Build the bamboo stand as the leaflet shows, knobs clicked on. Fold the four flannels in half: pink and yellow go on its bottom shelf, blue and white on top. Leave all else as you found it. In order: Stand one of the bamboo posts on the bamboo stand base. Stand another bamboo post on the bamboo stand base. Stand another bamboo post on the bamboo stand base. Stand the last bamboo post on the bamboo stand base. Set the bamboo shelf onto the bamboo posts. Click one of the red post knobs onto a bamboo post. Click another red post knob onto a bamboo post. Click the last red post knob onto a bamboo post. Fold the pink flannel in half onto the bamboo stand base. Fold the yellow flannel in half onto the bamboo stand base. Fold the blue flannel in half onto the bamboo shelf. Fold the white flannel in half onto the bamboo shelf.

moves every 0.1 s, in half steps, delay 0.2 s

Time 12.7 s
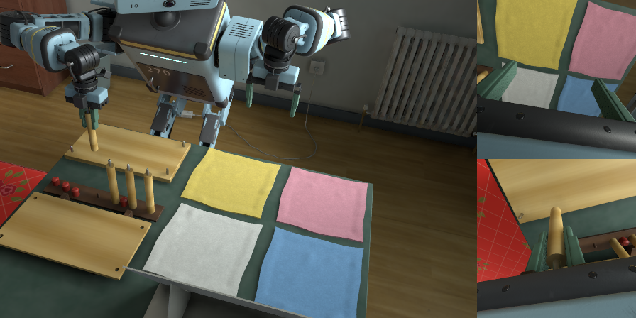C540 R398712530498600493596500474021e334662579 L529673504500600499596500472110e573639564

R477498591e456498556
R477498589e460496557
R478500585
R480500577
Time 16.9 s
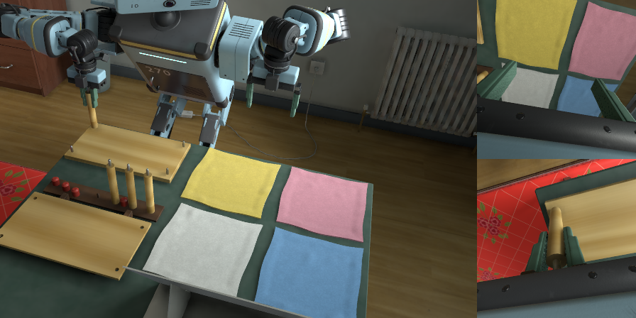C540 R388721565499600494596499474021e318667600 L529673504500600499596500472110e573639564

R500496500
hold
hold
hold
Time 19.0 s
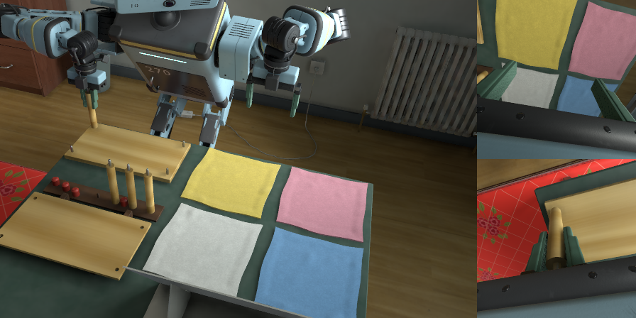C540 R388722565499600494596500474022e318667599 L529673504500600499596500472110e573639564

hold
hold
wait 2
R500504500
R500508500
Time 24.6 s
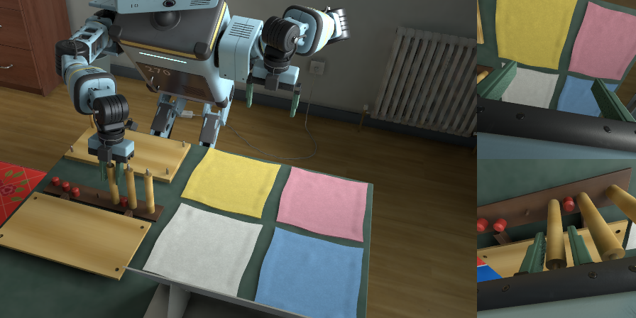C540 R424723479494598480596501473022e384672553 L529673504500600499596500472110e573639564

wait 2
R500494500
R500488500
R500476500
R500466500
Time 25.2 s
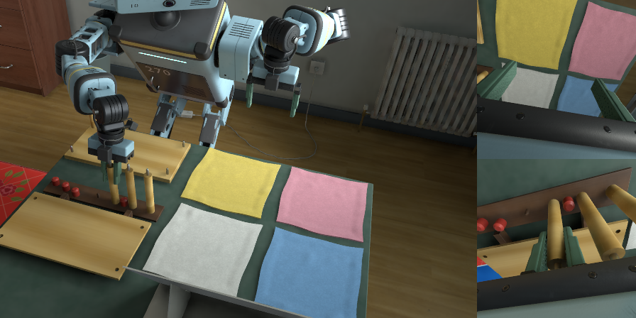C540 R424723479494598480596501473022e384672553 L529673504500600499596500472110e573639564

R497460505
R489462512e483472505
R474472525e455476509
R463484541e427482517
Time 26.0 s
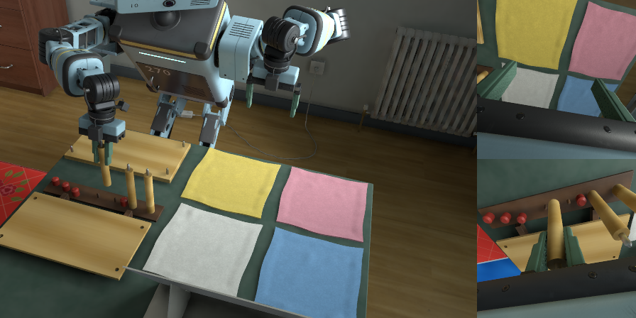C540 R415712489494598480596501474022e365663559 L529673504500600499596500472110e573639564

R443500568
R441502567
R441502565
R441502565e434494554
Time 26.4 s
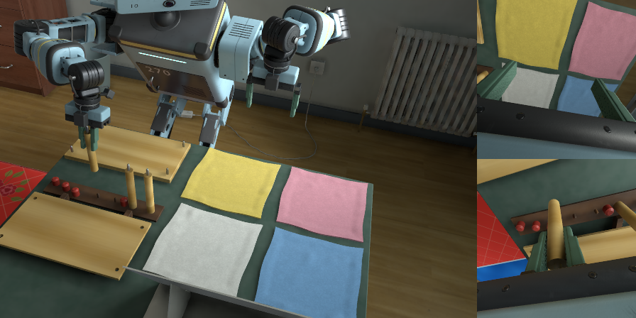C540 R402712503495598480596500474022e346663568 L529673504500600499596500472110e573639564

R443500568
R443500568
R446502562
R450500555
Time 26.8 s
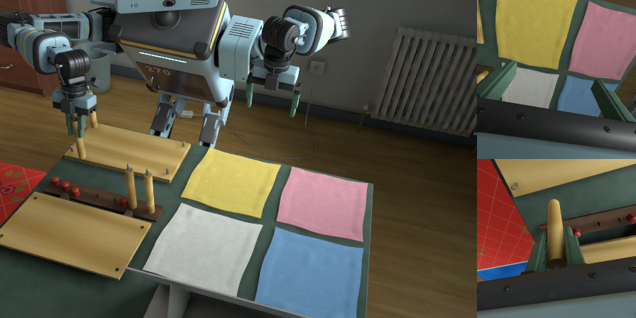C540 R387713520495598480596500474022e332663581 L529673504500600499596500472110e573639564

R465500542
R479500524
R490500510
hold
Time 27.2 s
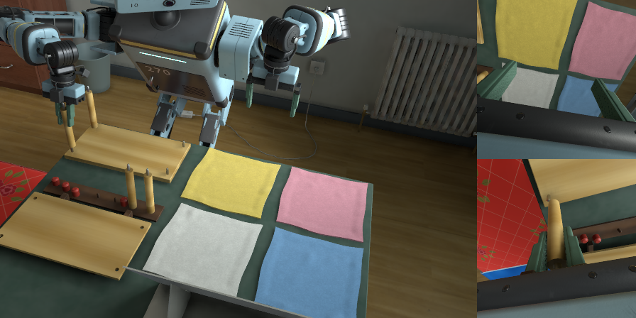C540 R380713528495598481596500474022e324665590 L529673504500600499596500472110e573639564

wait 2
R500502500
R500506500
R500508500
R500510500498500500500
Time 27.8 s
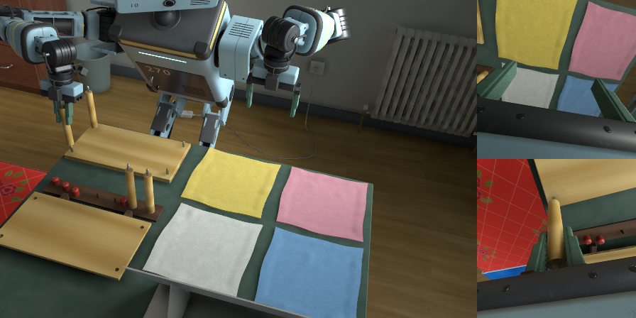C540 R379713529494598481596500474022e324665590 L529673504500600499596500472110e573639564

R500510500
R500510500
R500510500
R500510500
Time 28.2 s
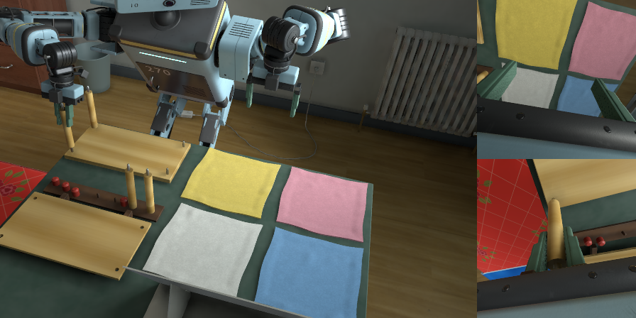C540 R379715529495598480596500474022e323666590 L529673504500600499596500472110e573639564

R500510502
R500510502
R500510500e502498498
R500510500
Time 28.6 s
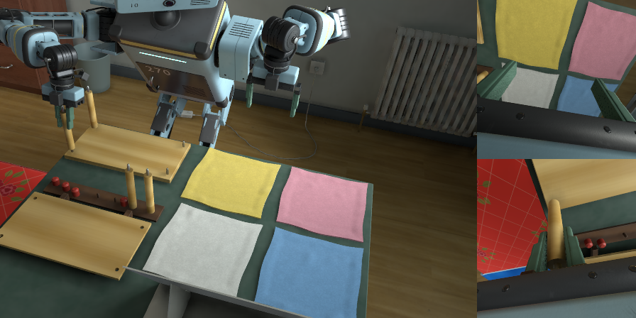C540 R379717529495598480596500474022e323667590 L529673504500600499596500472110e573639564

R500510500
R500510500
R500510500
R500510500
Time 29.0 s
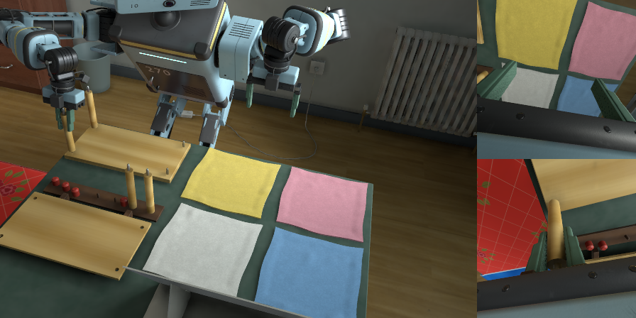C540 R379720529495598480596500474022e323668590 L529673504500600499596500472110e573639564

R500510500
R500508500
R500510500
hold
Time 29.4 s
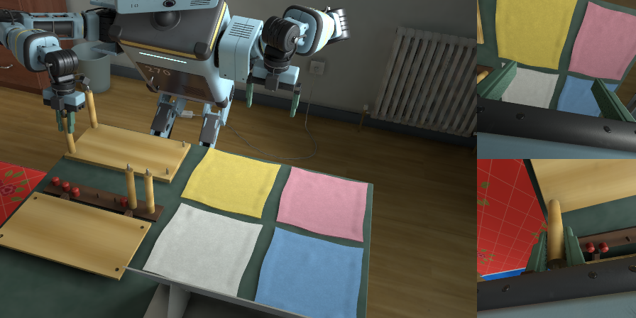C540 R379721529495598480596500474022e323668590 L529673504500600499596500472110e573639564

hold
R500506500
R500504500500500500521
hold
R500502500
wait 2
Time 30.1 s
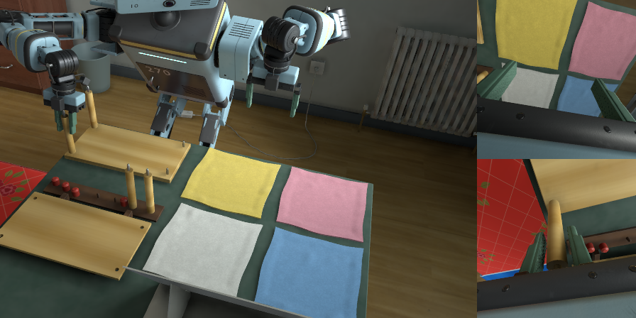C540 R379722529495598480596500474043e323668590 L529673504500600499596500472110e573639564

hold
R500488500
R500472500
R500446500
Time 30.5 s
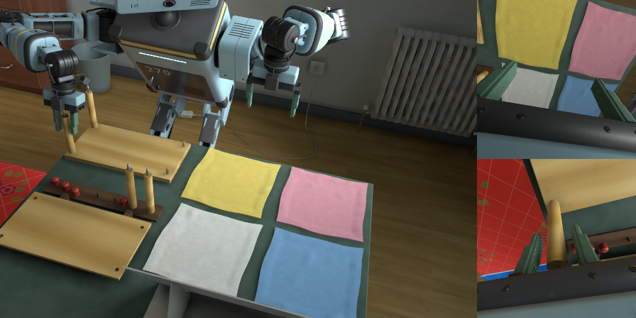C540 R379721529495598480596500474043e323668590 L529673504500600499596500472110e573639564

R500426498e510460502
R500416500
R502418500
R500438500
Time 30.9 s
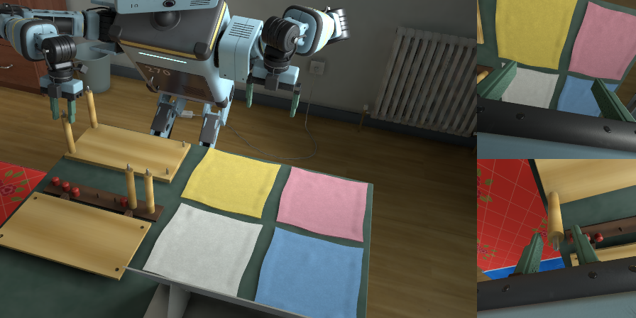C540 R379706529494598480596500473043e324661591 L529673504500600499596500472110e573639564

R500462498
R500482500
hold
hold
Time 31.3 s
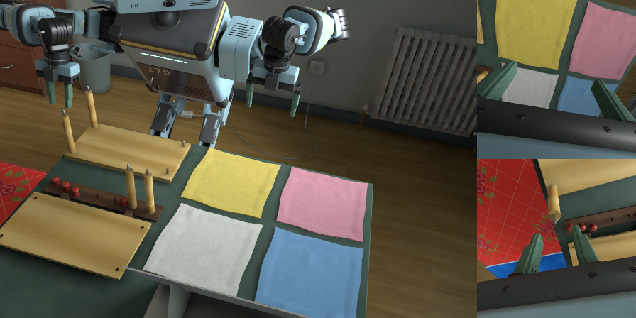C540 R379696529494598480596500474043e326657591 L529673504500600499596500472110e573639564

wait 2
L502500500
L508500500500496502500
L512502500497494504500
L516502501497492504500
L520504500497490504500
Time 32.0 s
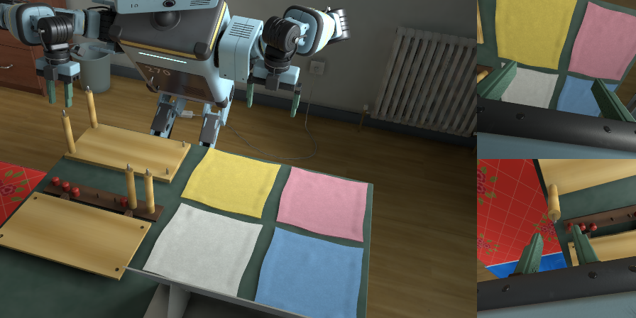C540 R379696529494598480596500473043e325657591 L530673504499600499596500474110e575640565

L525506499495490505500e519516516
L529506500494488507500e522518521
L530508502494486509500e525526519
L531512500494484509500e527534518
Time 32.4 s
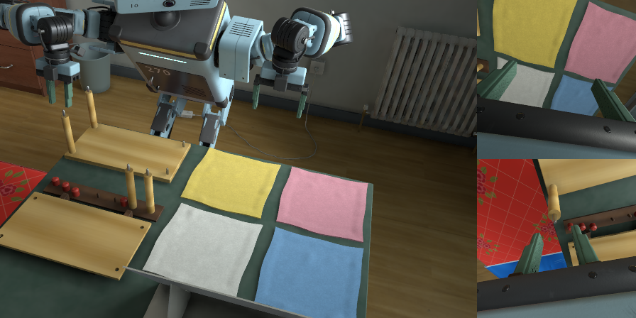C540 R379696529494598480596500473043e325657591 L536674504495600495598504482110e579644569

L531516500496484511500e527538518
L529520500496484511500e525542516
L525522497495484513500e526550514
L519526496495484515500e524554511
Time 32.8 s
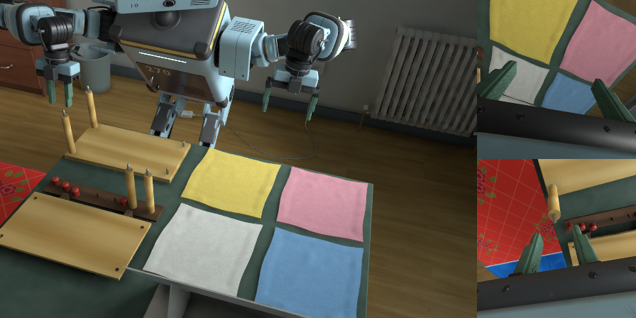C540 R379696529494598480596500474043e325657591 L542677504489599490599511492110e585652572

L513528495495484515500e521554508
L506530491495484515500e518560504
L499532487496486518500e513562497
L487534485496490518500e508568489
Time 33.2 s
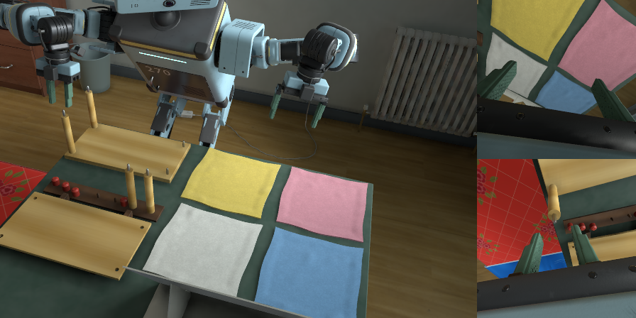C540 R379696529494598480596500474043e325657591 L546682503479597484598522504110e589665574

L475532483496492518500e502568480
Re502500500 L463528480496492518500e495568474
L452524476496494518500e490566467
L440518475496498518500
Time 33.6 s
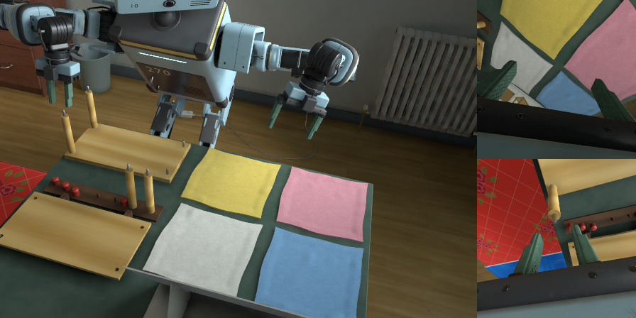C540 R379696529494598480596500473043e325657591 L543689500468592479593535511110e590679570

L432516475497502516500
L423512476497504514500e471542451
L417510479500508512500e466532448
L413508484500512508500e462522445
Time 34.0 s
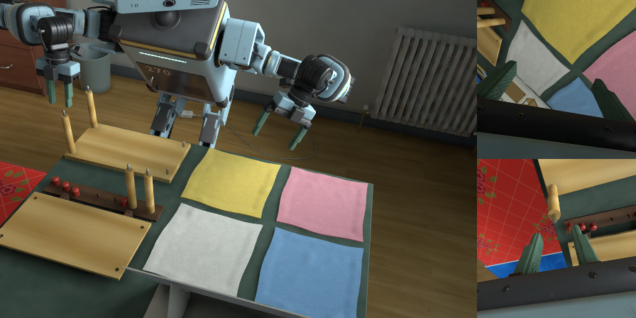C540 R379696529494598480596500473043e325657591 L530694494457587477588547511110e585691560

L414510490502514502500e460514447
L417512495504516499500e460504449
L421512498505518497500e459492451
L429512499506518493500e459488453
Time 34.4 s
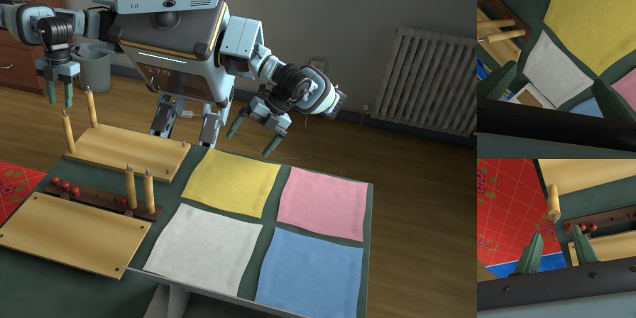C540 R379696529494598480596500473043e326657591 L511696491451585482586550503110e576694548

L436512503506518489500e460482457
L440512506504516489500e461478461
L443508507503516486500e464474466
L450508506501516484500e464470468
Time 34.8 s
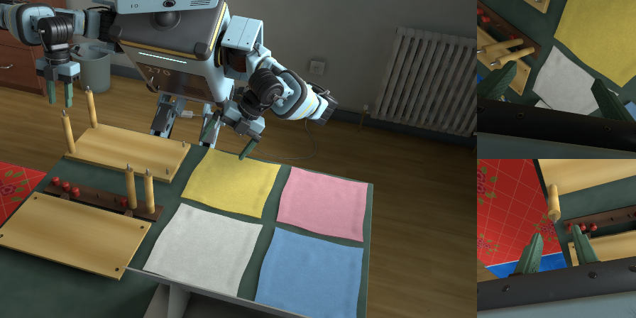C540 R379696529494598480596500473043e326657591 L496699491455589492589545494110e567691538

L456506505501514484500e461466469
L462504504499512484500e465464474
L468504506498510481500e470464479
L473502504498510481500e469462481
